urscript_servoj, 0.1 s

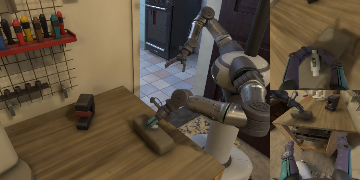R joints 142 40 42 137 -4 14 33, 306 -9 133, 44 79 -43, 87 -48 0, 83, tips 0 -50 96, 8 49 97, -8 49 97. L joints 129 82 51 112 67 54 -70, 394 352 65, 67 7 -73, -19 -95 -26, 11, tips 0 12 96, 8 -9 96, -8 -13 97. Torso joints 114. Camera 327 932 588, 16 -83 -54, -98 -18 -2
servoj([2.4725, 0.6909, 0.7285, 2.3970, -0.0725, 0.2398, 0.5686]) # right
rq_move(0) # right
set_thumb([0.000, -0.050, 0.096]) # right
set_index([0.008, 0.049, 0.097]) # right
set_middle([-0.008, 0.049, 0.097]) # right
servoj([2.2539, 1.4392, 0.8943, 1.9505, 1.1694, 0.9435, -1.2227]) # left
rq_move(220) # left
set_thumb([0.000, 0.012, 0.096]) # left
set_index([0.008, -0.009, 0.096]) # left
set_middle([-0.008, -0.013, 0.097]) # left
set_torso([0.114])

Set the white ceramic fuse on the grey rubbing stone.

servoj([2.2555, 1.4392, 0.8950, 1.9492, 1.1720, 0.9448, -1.2248]) # left
rq_move(216) # left
set_thumb([0.000, 0.013, 0.096]) # left
set_index([0.008, -0.010, 0.096]) # left
